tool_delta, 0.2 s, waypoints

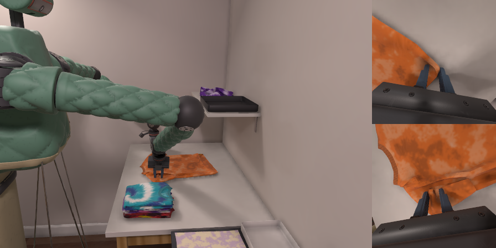R -139 671 1323, -6 95 30, 100 4 5, 25. L -202 678 1665, 0 100 -1, -22 1 98, 25. Base. Camera 1472, 1 27 96, 100 -2 0

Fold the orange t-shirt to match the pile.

R500500502500501500487 L500497501500500501489 B500499500
